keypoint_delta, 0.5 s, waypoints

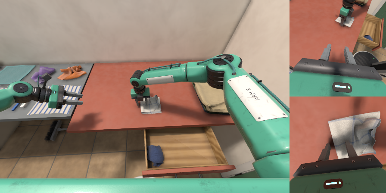R -17 603 478, 8 100 0, 100 -8 2, 47. L -330 453 385, 76 57 32, 39 0 -92, 41. Base. Head 0 48. Camera 1445, 0 75 67, 100 0 0

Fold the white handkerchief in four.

R504508500517499500485502499 L501500500499500500499500500 B500500500 E500500
